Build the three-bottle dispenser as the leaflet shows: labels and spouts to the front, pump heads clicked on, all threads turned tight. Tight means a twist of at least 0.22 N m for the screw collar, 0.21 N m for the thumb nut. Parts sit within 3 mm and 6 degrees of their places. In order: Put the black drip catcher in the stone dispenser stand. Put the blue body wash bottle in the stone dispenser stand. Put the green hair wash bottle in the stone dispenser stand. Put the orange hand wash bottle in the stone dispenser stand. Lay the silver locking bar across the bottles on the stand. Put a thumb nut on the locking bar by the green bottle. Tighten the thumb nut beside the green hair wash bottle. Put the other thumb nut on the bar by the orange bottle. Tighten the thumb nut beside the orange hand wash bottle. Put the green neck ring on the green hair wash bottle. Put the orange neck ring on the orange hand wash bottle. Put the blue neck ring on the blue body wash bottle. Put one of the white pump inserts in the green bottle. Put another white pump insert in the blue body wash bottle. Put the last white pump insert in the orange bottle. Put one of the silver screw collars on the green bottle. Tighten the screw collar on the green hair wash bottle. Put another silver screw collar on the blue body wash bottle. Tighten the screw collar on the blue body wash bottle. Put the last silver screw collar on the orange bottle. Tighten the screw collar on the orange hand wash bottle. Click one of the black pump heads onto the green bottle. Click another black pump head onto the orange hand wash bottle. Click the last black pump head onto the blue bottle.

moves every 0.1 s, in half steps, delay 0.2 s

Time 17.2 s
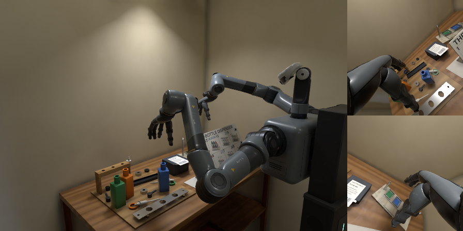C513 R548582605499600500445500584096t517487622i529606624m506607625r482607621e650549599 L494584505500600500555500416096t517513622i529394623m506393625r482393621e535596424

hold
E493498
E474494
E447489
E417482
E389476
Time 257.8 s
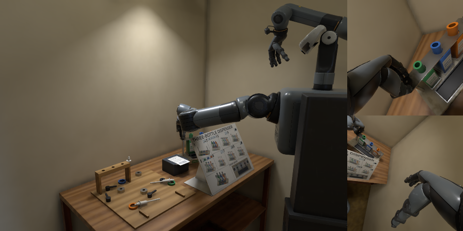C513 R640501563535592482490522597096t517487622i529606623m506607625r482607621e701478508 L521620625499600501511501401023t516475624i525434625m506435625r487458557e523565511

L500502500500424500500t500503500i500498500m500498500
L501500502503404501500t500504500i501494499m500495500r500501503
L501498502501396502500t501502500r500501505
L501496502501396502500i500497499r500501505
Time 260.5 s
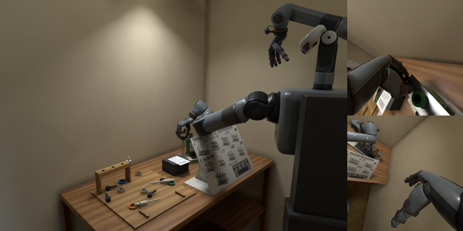C513 R640501563535592482490522597096t517487622i529606623m506607625r482607621e701478508 L521620625500600500599500510024t517474624i525433625m506435625r487460567e542578538

L500498500500520500500t501488497m500506498r500500497
L498500501500562500500i500506499r500500497
L497500499500592500500r500500497
L497500499500602500500t501486497m500507498r500500497e437466417
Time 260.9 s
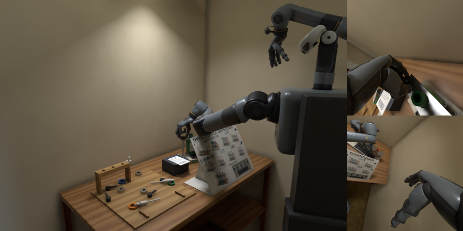C513 R641501563535592482490522597096t517487622i529606623m506607625r482607621e701478508 L521620626500600500600500504022t517472623i525434624m506434624r487460563e541578536

L496500500499604498500t501484496i499507498m500507497
L498502501499606498500t501482495m500508497r500499498
L498502501499602498500r500499498
L498502501499600498500
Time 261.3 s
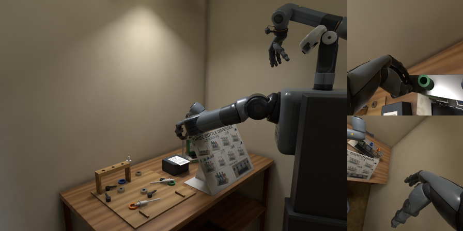C513 R641501563535592482490522597096t517487622i529606623m506607625r482607621e701478508 L521620625499600499576500435022t517473623i525434624m506435624r487460559e528572519

L498500501502582499500r500499499
L498500501502542499500
L498500501502512499500
hold
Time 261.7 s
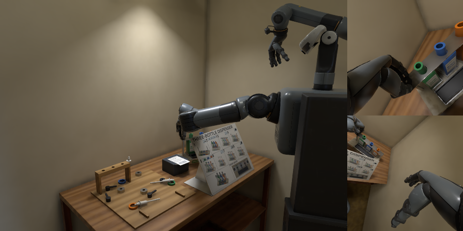C513 R640501563535592482490522597096t517487622i529606623m506607625r482607621e701478508 L521620625499600500515500401021t517473623i525435624m506435624r487459557e523565512

hold
Lt501489497i500504499m500504498
Lt500498500i500501500m500501500
L498502501500498500500t500501500i500499500m500499500
L498502501500492500500t500501500i500498500m500498500
L500502500498458501500t500501500i500498500m500498500e508522505
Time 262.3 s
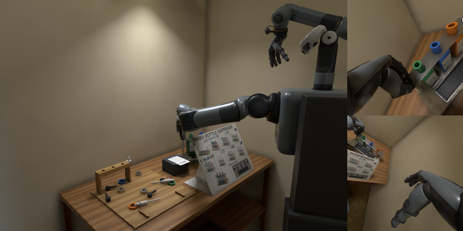C513 R640501563535592482490522597096t517487622i529606623m506607625r482607621e701478508 L521620625500600501510501401022t517473623i525434624m506435624r487458557e523564511

L500502500500422500500t500502500i500497500m500497500
L501500502502404499500i500497500
L501498502501398502500i500498500m500498500
L503498501501396502500t500501500m500498500r500501505
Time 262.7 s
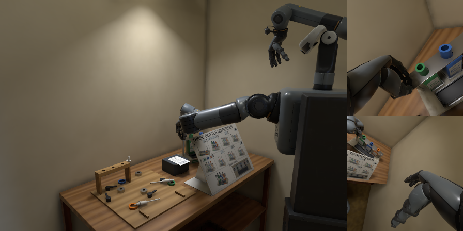C513 R640501563535592482490522597096t517487622i529606623m506607625r482607621e701478508 L521620625500600500540500408027t517476624i525432624m506432624r487458557e525569513

L503498501501396502500m500498500
L503498501499396503500r500501505e558524586
L504498500498396501500r500501504
L504498500498400501500i500499500r500501504
